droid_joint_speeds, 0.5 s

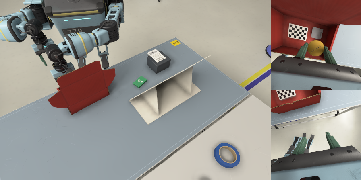R joints 125 53 -84 135 95 -89 57, 382 -181 154, 18 9 -98, 43 -90 0, 65. L joints 122 -7 -93 62 86 -91 94, 564 -73 120, 19 8 -98, 43 -90 0, 52. Torso joints 424. Base. Camera 1226 176 879, -60 11 -80, 17 99 0

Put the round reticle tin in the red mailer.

[0.00, 0.00, 0.00, 0.00, 0.00, 0.00, 0.00, 0.41, -0.09, 0.00, -0.04, 0.07, -0.07, 0.06, 0.08, 0.62, 0.000, 0.000, 0.000, 0.000]
